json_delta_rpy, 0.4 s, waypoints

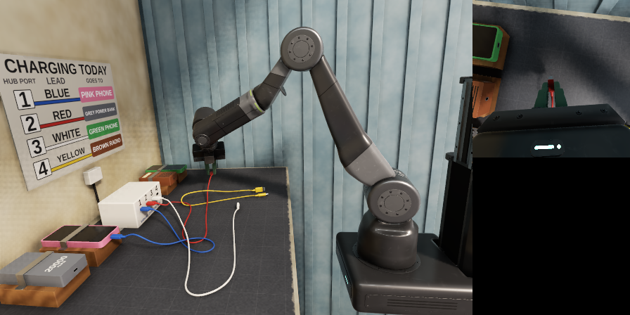R 601 -237 58, 11 -44 -89, -97 -24 0, 11. Base. Camera 329 733 371, 17 -95 -26, -99 -16 -7

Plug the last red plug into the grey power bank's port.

{"arm": {"position": {"x": 6.8, "y": 91.8, "z": 60.1}, "rotation": {"roll": -0.3, "pitch": 0.4, "yaw": 13.6}, "grip": 0.00}, "base": {"forward": 0.2, "left": 0.0, "turn_left": 0.0}}
